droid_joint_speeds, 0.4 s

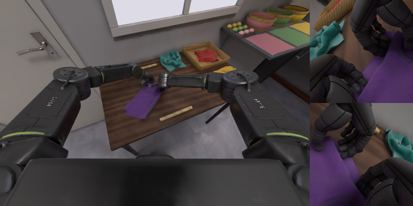R joints 76 19 -106 81 39 -58 85, 595 -37 773, 1 1 -100, 100 0 1, 28, tips 12 19 105, 19 62 106, 4 57 105, -11 58 102, -23 59 92. L joints 78 18 -108 58 102 -28 -15, 636 41 773, 1 0 -100, -65 76 -1, 30, tips 12 -17 105, 18 -62 106, 4 -58 105, -10 -58 102, -23 -59 92. Torso joints 680. Base. Head 0 58. Camera 121 0 1336, 53 0 -85, 0 -100 0

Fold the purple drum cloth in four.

[0.00, 0.01, 0.00, 0.01, -0.02, 0.00, 0.01, 1.00, 0.007, 0.063, -0.028, -0.001, -0.035, -0.014, 0.000, -0.015, -0.007, 0.000, -0.017, 0.000, 0.000, -0.016, 0.000, -0.01, -0.01, 0.01, -0.01, 0.00, 0.00, -0.01, 0.82, 0.001, -0.014, -0.004, 0.000, 0.005, -0.002, 0.000, 0.007, -0.002, 0.000, 0.019, 0.000, 0.000, 0.016, 0.000, 0.000, 0.000, -0.001, 0.002, 0.00, 0.00]
